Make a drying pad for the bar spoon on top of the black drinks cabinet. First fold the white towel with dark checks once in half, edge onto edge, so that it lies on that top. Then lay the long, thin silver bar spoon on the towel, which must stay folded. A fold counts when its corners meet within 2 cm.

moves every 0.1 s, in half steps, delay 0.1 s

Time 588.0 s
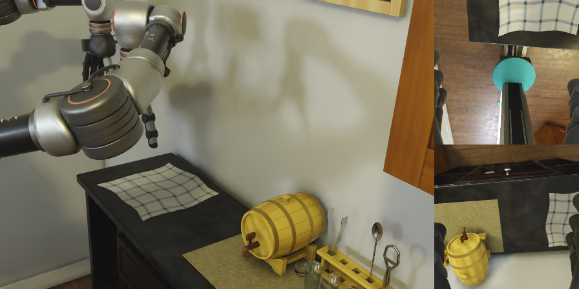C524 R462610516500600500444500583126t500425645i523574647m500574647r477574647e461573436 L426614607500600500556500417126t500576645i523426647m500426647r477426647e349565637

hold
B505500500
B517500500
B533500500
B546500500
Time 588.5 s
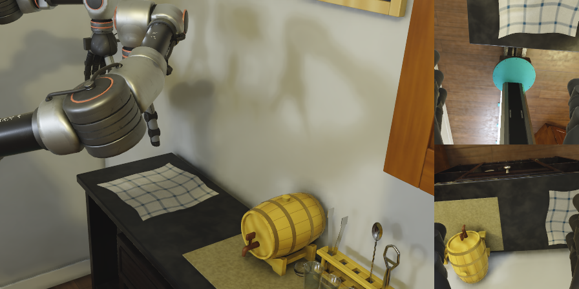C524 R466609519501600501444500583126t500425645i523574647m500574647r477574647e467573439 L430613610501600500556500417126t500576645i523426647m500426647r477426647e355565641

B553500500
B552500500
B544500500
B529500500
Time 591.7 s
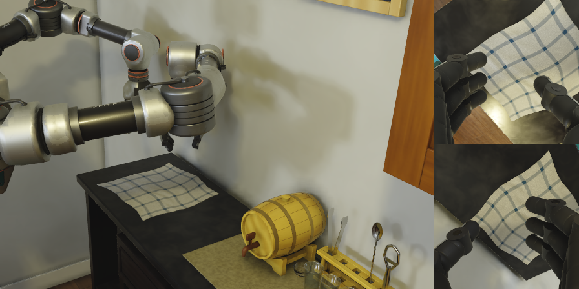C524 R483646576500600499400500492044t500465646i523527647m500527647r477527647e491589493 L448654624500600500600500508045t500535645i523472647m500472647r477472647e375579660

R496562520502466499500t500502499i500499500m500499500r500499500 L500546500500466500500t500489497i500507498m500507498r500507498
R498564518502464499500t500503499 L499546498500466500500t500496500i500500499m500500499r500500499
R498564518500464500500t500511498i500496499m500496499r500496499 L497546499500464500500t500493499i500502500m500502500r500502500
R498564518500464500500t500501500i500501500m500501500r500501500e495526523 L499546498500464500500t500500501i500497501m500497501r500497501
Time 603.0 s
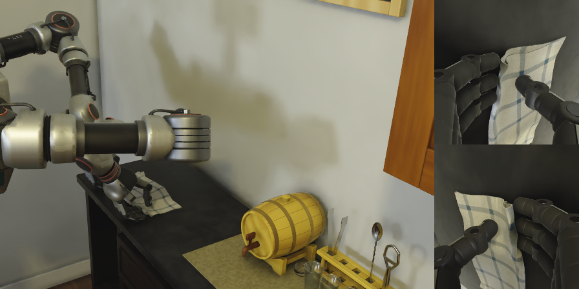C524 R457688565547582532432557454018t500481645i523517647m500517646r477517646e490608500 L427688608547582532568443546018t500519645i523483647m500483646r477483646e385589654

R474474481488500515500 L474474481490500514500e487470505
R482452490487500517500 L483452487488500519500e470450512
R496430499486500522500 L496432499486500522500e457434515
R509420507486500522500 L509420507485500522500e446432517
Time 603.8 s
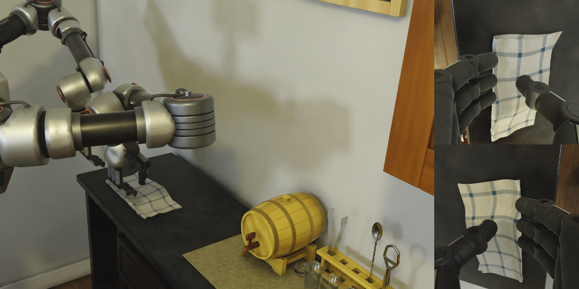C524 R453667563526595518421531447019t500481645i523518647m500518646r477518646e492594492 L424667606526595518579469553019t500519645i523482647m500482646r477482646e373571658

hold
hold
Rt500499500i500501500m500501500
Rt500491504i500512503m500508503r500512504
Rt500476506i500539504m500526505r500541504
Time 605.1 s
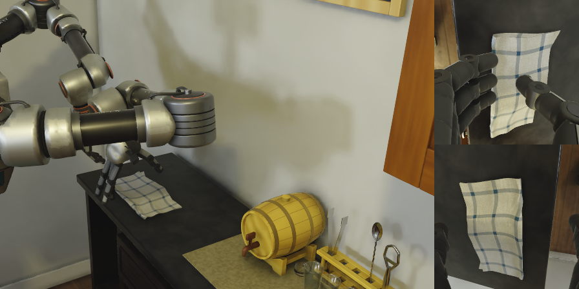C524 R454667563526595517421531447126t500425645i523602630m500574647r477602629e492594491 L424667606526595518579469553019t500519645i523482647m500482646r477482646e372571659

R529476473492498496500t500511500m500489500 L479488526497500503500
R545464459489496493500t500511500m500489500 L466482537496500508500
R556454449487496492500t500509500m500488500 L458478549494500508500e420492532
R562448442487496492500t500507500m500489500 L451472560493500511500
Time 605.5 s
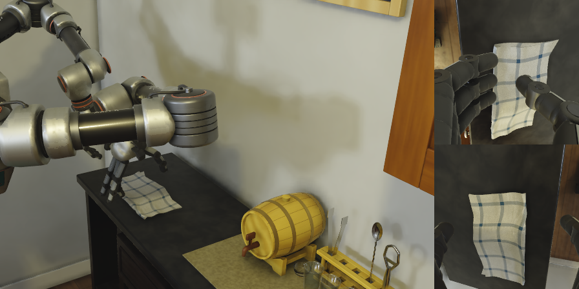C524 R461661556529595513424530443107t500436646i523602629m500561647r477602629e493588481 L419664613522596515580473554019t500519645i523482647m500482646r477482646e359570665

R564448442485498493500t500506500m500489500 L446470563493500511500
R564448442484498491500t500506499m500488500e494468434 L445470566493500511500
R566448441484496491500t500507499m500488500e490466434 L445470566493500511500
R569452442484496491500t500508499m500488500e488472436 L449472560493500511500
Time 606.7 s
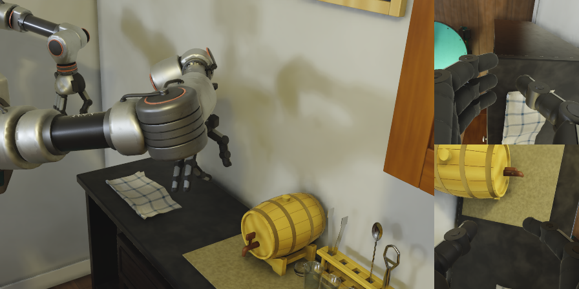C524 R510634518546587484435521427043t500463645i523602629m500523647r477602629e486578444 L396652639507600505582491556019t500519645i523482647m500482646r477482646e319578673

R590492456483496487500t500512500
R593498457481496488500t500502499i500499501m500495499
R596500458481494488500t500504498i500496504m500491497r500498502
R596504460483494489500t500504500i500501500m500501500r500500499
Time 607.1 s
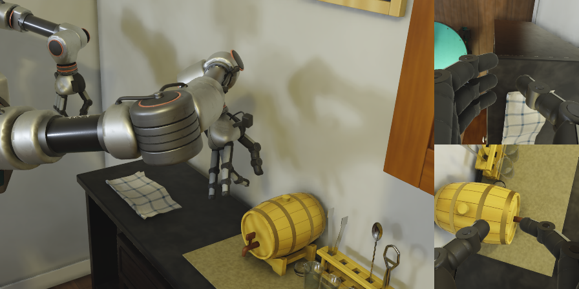C524 R530633508554580475439516422029t500473645i523602629m500519646r477602629e485579441 L396652639507600505582491556019t500519645i523482647m500482646r477482646e319578673

R594508461483496489500t500504500i500500499m500499500r500500499
R595508463483496487500t500506499i500499501m500496499r500498501e503500508
R595508463483494487500t500502501i500501499m500503501r500503498
R595506463483494487500i500504496
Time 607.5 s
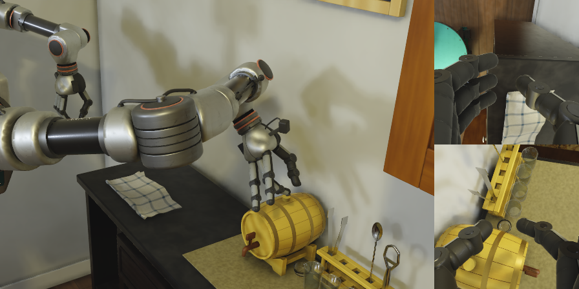C524 R551634499560573467443510418020t500477644i523599632m500516645r477598634e485580442 L396652638507600505582491556019t500519645i523482647m500482646r477482646e319578673

R595508463483494487500t500500501i500503497r500507494
R596510464483494487500i500503497r500504496
R592510466483494489500i500504496r500502498
R575506472486494490500i500504496
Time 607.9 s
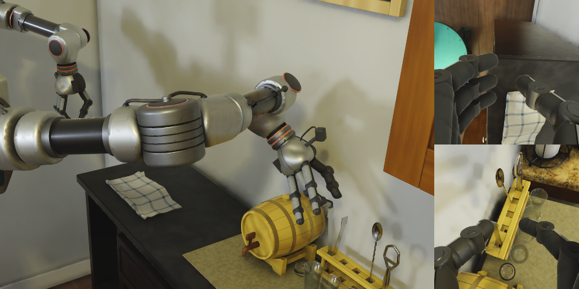C524 R571635490567563460447503415025t500477645i523600632m500521647r477602629e487582446 L396652638507600505582491556019t500519645i523482647m500482646r477482646e319578673

R557504480488496491500
R530502489494498494500
R510502499
R501500502
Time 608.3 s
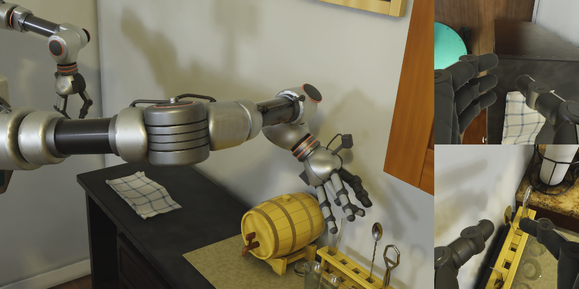C524 R581636486570557458448500414025t500478645i523600632m500521647r477602629e488584448 L396652639507600505582491556019t500519645i523482647m500482646r477482646e319578673

hold
hold
hold
R508514497
R516526492
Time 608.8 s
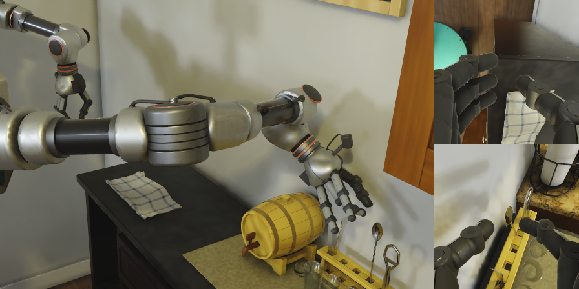C524 R582636486570557458449500414025t500478645i523600632m500521647r477602629e488584448 L396652639507600505582491556019t500519645i523482647m500482646r477482646e319578673

R521532488
R521532488
R519528489
R516524490
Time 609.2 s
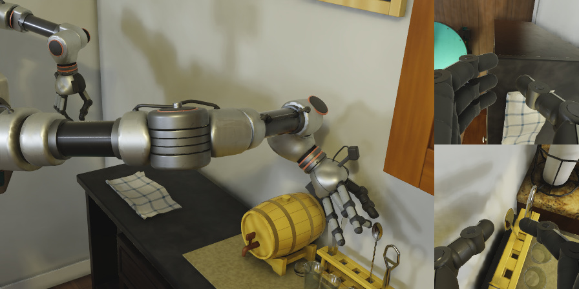C524 R586643483570557458449500414025t500478645i523600632m500521647r477602629e490588450 L396652639507600505582491556019t500519645i523482647m500482646r477482646e319578673

R514520491e503506508
R514518491e500502506
R509510495
hold
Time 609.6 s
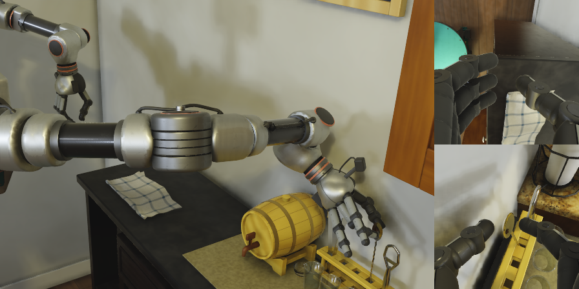C524 R589647481570557458449500414025t500478645i523600632m500521647r477602629e490589452 L396652639507600505582491556019t500519645i523482647m500482646r477482646e319578673

hold
Rt500503500i500503497m500497500
Rt500506500m500495500
Rm500494500
Rt500506500i500503497m500494500
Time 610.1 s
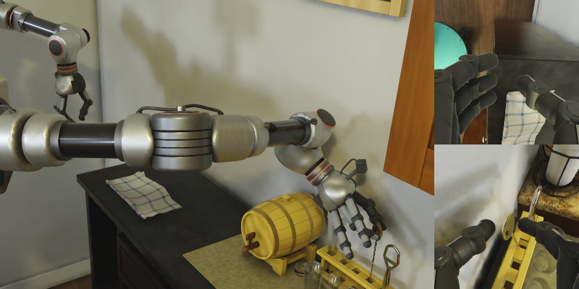C524 R589647481570557458449500414019t500481645i523599632m500518647r477602629e490589452 L396652639507600505582491556019t500519645i523482647m500482646r477482646e319578673

Rt500506500m500494500
Rt500506500m500494500
Rt500506500m500494500
Rt500506500m500494500
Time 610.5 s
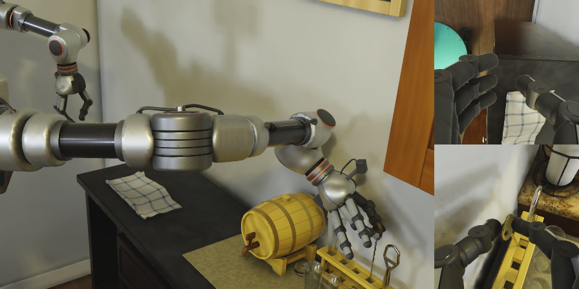C524 R589647481570557458449500414006t500487645i523599633m500511647r477602629e490589452 L396652639507600505582491556019t500519645i523482647m500482646r477482646e319578673

Rt500506500m500494500
Rt500502499m500496498
Rt500505497i500501499m500491495r500496504
Ri500498502m500490495r500494505
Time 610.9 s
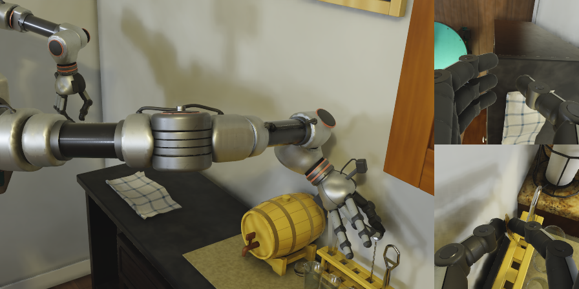C524 R589647481570557458449500414002t500490646i523599633m500509648r477602629e490589452 L396652639507600505582491556019t500519645i523482647m500482646r477482646e319578673

Rt500507497i500496503m500489495r500494505
Ri500496503m500490496r500494505
Ri500496503r500494505
Ri500495503r500493505
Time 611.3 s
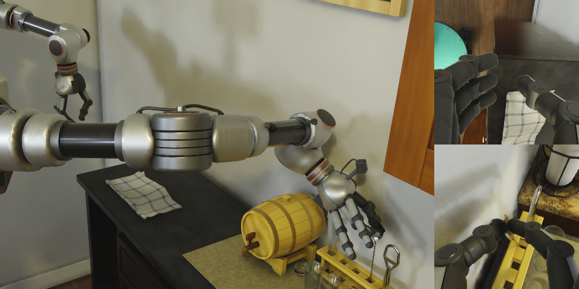C524 R589647481570557458449500414000t500490645i523594636m500508647r477596635e490589452 L396652639507600505582491556019t500519645i523482647m500482646r477482646e319578673

Rt500506498r500496502
hold
R501492502i500495503r500497502
R501484502i500494503r500493504
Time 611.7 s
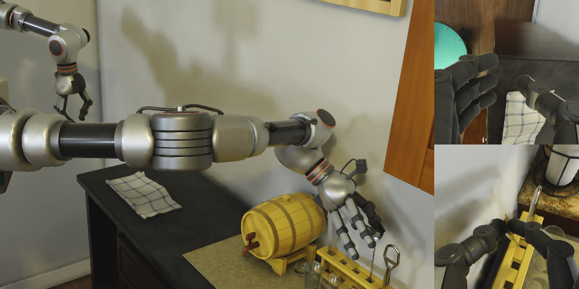C524 R589647481570557458449500414000t500490645i523589639m500508647r477590638e490588452 L396652639507600505582491556019t500519645i523482647m500482646r477482646e319578673

R500480500
R497478497i500496502r500496502
R492472490r500497501
R490468482
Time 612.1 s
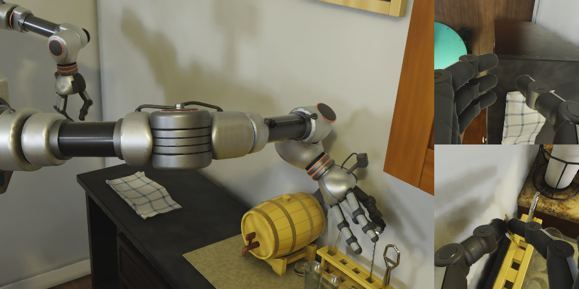C524 R589643481570557458449500414000t500490645i523583642m500509647r477584642e489586450 L396652639507600505582491556019t500519645i523482647m500482646r477482646e319578673

R490466478
R492464482
R493466487
R496468495
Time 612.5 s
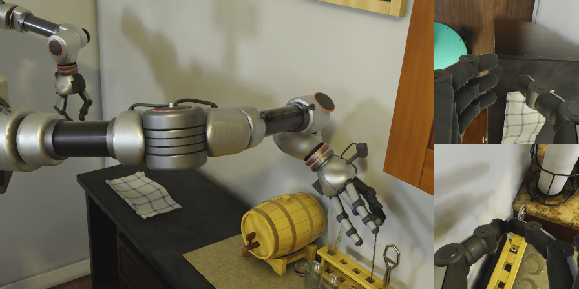C524 R587635477570557458449500414000t500491645i523583643m500509647r477582643e487584444 L396652638507600505582491556019t500519645i523482647m500482646r477482646e319578673

R500468500
R500466500
R500468500
R500472500
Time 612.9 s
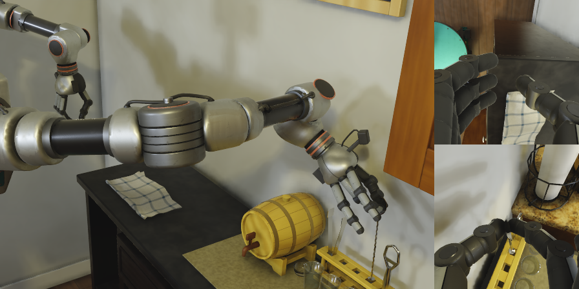C524 R586628477570557458449500414000t500491645i523582643m500509647r477582643e486581444 L396652639507600505582491556019t500519645i523482647m500482646r477482646e319578673

R500482500
hold
hold
hold
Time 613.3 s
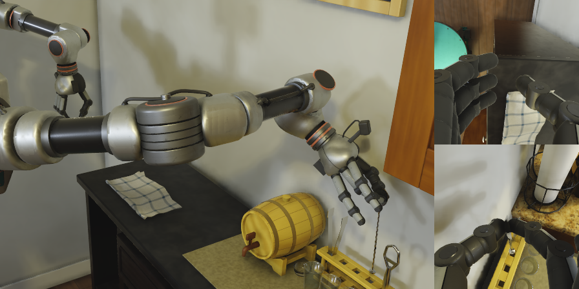C524 R586625477570557458449500414000t500491645i523582643m500509647r477582643e486581444 L396652639507600505582491556019t500519645i523482647m500482646r477482646e319578673

R484486497503502503500t500508496i500499500m500485493
R467470497508504510500t500509496i500498501m500483492r500498501
R446452496512504515500i500497502r500497502
R431440497515506518500t500509496i500497502m500483492
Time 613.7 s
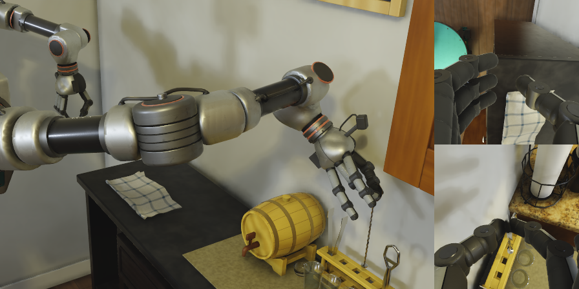C524 R580619476566564460447501415000t500491645i523581644m500508647r477581644e484578439 L397652639507600505582491556019t500519645i523482647m500482646r477482646e319578673

R420440502519508523500r500498501
R415450513522510526500
R416468525523510528500e490480491
R418484537523510530500e496484501
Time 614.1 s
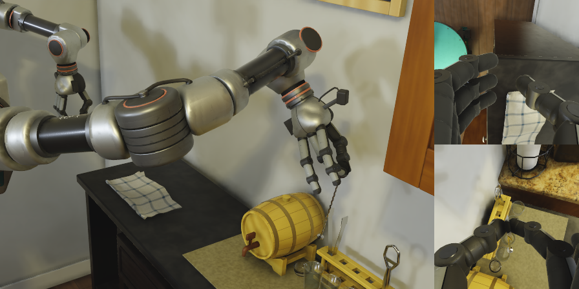C524 R561609479551580467441504419000t500491645i523579645m500508647r477578645e480574434 L396652638507600505582491556019t500519645i523482647m500482646r477482646e319578673

R422498549524510532500e501492508
R424510554523510530500
R425518558523510530500
R426522560523510530500
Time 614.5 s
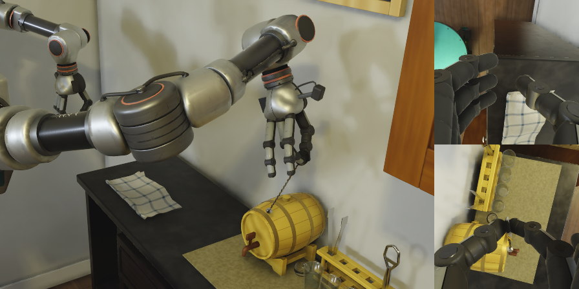C524 R544611491530593479435505425000t500491645i523579645m500508647r477579645e481574435 L396652639507600505582491556019t500519645i523482647m500482646r477482646e319578673

R424524562524510532500
R425526564524510532500
R425530564523510530500
R424534567523510528500e509518507
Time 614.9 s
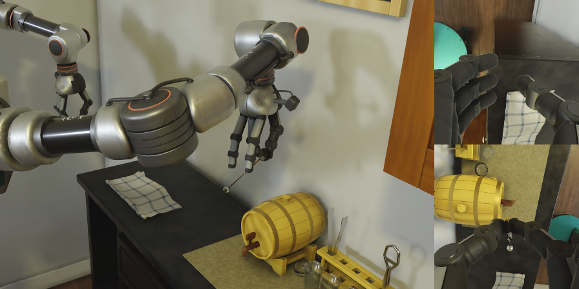C524 R527616505509599494428502430000t500491645i523579645m500508647r477578645e483578437 L396652639507600505582491556019t500519645i523482647m500482646r477482646e319578673

R426538568523510528500e509520507
R428542567520510527500e509522507
R434546565519508525500e509526507
R438548564518506521500e510528509
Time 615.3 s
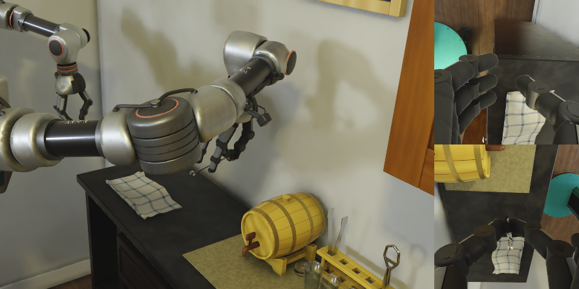C524 R511625519490599509424498435000t500491645i523579645m500508647r477578645e485582439 L396652639507600505582491556019t500519645i523482647m500482646r477482646e319578673

R442550565517506519500e510530511
R444554564515506518500e510524516
R446558563514506516500
R448558565513506514500
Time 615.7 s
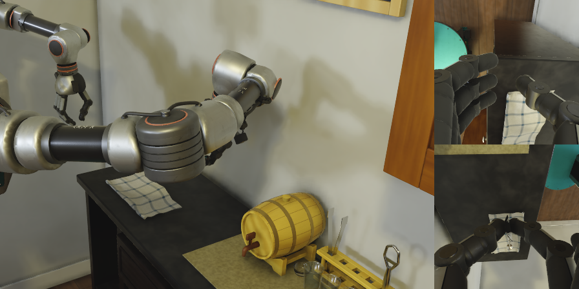C524 R499636533479596520421495438000t500491645i523579645m500508647r477578645e487587442 L396652638507600505582491556019t500519645i523482647m500482646r477482646e319579673

R450560564512504515500
R452562563511504513500
R453564565511506513500
R453564565511504513500
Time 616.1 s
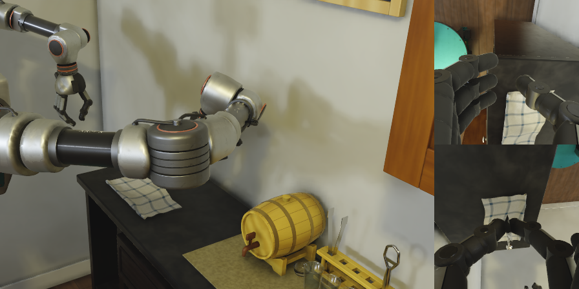C524 R488649547470591528420492441000t500491645i523579645m500508647r477579645e490594449 L396652639507600505582491556019t500519645i523482647m500482646r477482646e319579673

R452564563510504511500
R452564563510504511500
R450564564512504511500e508540542
R452564563512506511500e506542540
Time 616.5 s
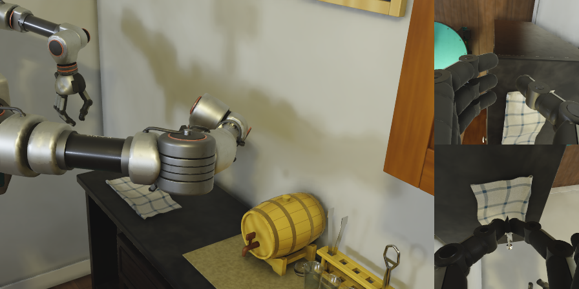C524 R478662561464586535419490442000t500491645i523579645m500508647r477579645e492603458 L396652639507600505582491556019t500519645i523482647m500482646r477482646e319578673

R452564563511506513500e504544547
R453564561511504513500
R459560552510504509500
R466554542506504506500
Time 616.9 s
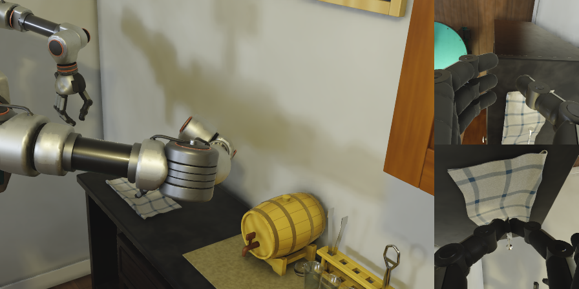C524 R468675574458580542419487443000t500491645i523579645m500508647r477579645e493612468 L396652639507600505582491556019t500519645i523482647m500482646r477482646e320578673

R478542529506504504500
R489534517503502503500
R496532506
R499532503
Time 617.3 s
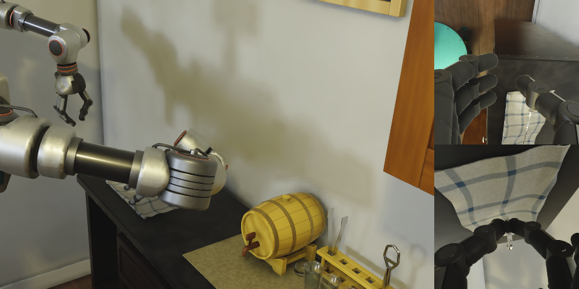C524 R465683578456578544418486444000t500491645i523579645m500508647r477579645e492618472 L396652639507600505582491556019t500519645i523482647m500482646r477482646e320578673

R498532501
R500528500
R500518500
hold
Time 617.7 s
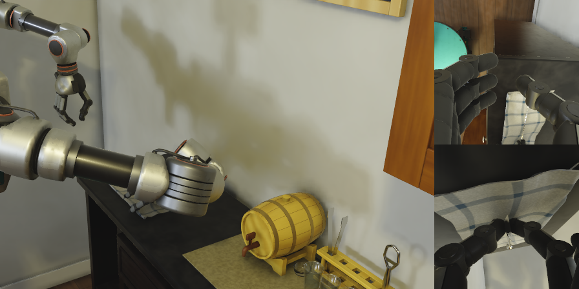C524 R465689578456578544418486444000t500491645i523579645m500508647r477579645e491621472 L396652639507600505582491556019t500519645i523482647m500482646r477482646e320578673

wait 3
Rt500504498m500491496
Rt500501500m500499500
Rt500499500m500501500
Rt500498500m500502500
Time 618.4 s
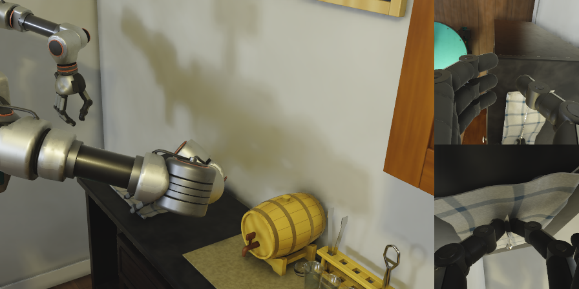C524 R465689578457578544418486444002t500490645i523579645m500510648r477579645e491621472 L396652639507600505582491556019t500519645i523482647m500482646r477482646e320578673

Rm500502499
Rt500497499m500502499
Rt500492500i500510495m500507500r500510495
Rt500490500i500514492m500509500r500516491
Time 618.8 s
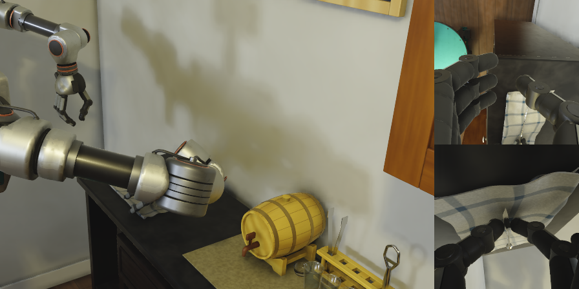C524 R465689578457578544418486444008t500487645i523581644m500513647r477580644e491621472 L396652639507600505582491556019t500519645i523482647m500482646r477482646e320578673

Ri500517489r500516490
Ri500514490r500513491
Ri500511492r500510493
Rr500507495
